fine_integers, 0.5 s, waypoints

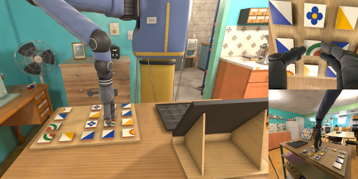R 665 -222 894, 0 1 -100, -97 -25 -1, 38, tips 0 -31 176, 15 29 178, -15 29 178. Camera 1231 0 1296, -91 -15 -39, -16 99 -2
66501,-22177,89406,-24773,19196,8,3793,0,-3106,17640,1517,2940,17808,-1517,2933,17803

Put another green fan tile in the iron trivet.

66506,-22255,89063,-24693,19284,-63,3217,0,-2896,17634,1517,2840,17808,-1517,2833,17803
